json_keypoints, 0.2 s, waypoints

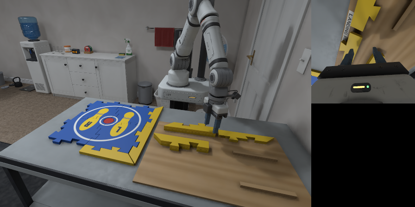R 532 220 78, 0 -2 -100, 86 50 0, 58. Base. Camera 1198 147 502, -86 -24 -45, -27 96 0
{"arm": {"points": [531.3, 222.2, 198.4, 497.9, 200.6, 78.6, 565.6, 240.1, 78.3]}, "base": [0.0, 0.0, 0.000]}

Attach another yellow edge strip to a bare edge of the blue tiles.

{"arm": {"points": [511.7, 282.4, 198.1, 474.5, 269.7, 78.1, 549.2, 293.5, 78.1]}, "base": [-0.1, 0.0, 0.000]}
